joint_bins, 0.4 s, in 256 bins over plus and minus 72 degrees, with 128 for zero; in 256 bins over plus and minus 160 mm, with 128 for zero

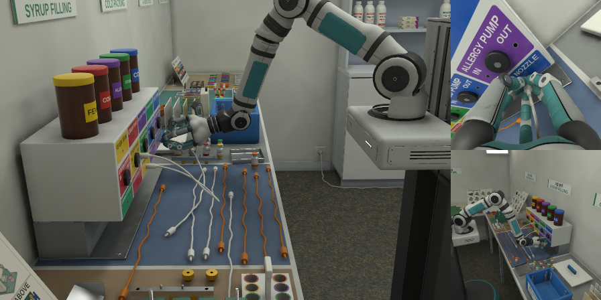R joints 30 51 108 -38 -57 -157, 721 -227 922, 96 5 -28, -28 15 -95, 9, tips 0 -9 145, 11 -3 146, 9 12 145, -8 11 146, -10 -3 146. Torso joints 697. Base. Camera 496 1192 1375, 2 -94 -33, -100 -2 -2

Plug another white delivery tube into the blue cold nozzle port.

126 130 123 129 131 129 30 128 128 128 128 128 128 128 128 129 128 128 128 127 128 129 128 127 128 128
